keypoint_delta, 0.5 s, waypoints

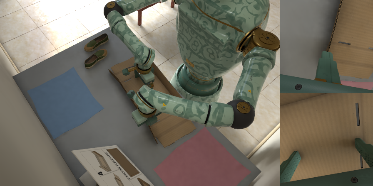R 34 911 612, 0 100 0, -51 0 86, 110. L 49 838 376, 7 100 5, 85 -8 52, 0. Base. Camera 926, 2 85 52, 100 -2 0

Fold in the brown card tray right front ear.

R500512500503503500498499508 L507503459485502490485499490 B500500500
